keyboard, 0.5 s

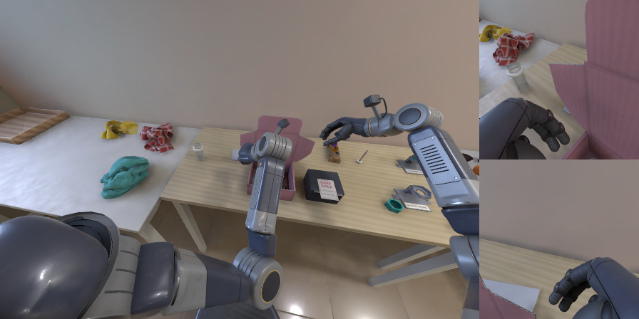R 320 364 477, -57 82 10, 18 0 98, 26, tips 15 26 124, 23 67 125, 6 67 125, -10 40 66, -21 39 59. L 62 450 458, 27 91 32, 80 -3 -60, 26, tips 15 -27 124, 24 -67 125, 7 -67 125, -10 -40 66, -22 -39 59. Base. Camera 579, 0 70 71, 100 0 0

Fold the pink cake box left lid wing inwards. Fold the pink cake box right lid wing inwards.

L> a47 r30 w11 i2 e19 l3
